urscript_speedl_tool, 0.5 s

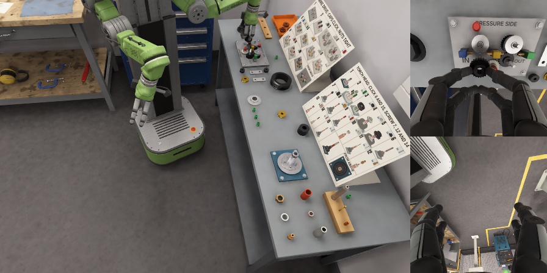R -239 796 655, -37 93 -6, 0 -6 -100, 126, tips 18 -74 147, 18 74 147, -18 74 147, -18 -74 147. L 242 867 1233, -7 100 -1, 12 0 -99, 23, tips 19 19 146, 18 -19 146, -18 -6 141, -18 6 141. Base. Camera 1761, 2 83 55, 100 -2 0

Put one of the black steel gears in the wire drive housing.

speedl(in_tool([0.000, 0.000, 0.000, 0.00, 0.00, 0.00]), a=5) # right
rq_move(0) # right
set_thumb([0.000, 0.000, 0.000]) # right
set_index([0.000, 0.000, 0.000]) # right
set_middle([0.000, 0.000, 0.000]) # right
set_ring([0.000, 0.000, 0.000]) # right
speedl(in_tool([0.000, 0.003, 0.013, 0.00, 0.00, 0.00]), a=5) # left
rq_move(239) # left
set_thumb([0.000, 0.000, 0.000]) # left
set_index([0.000, 0.000, 0.000]) # left
set_middle([0.000, 0.000, 0.000]) # left
set_ring([0.000, 0.000, 0.000]) # left
set_base([0.000, 0.000, 0.000])
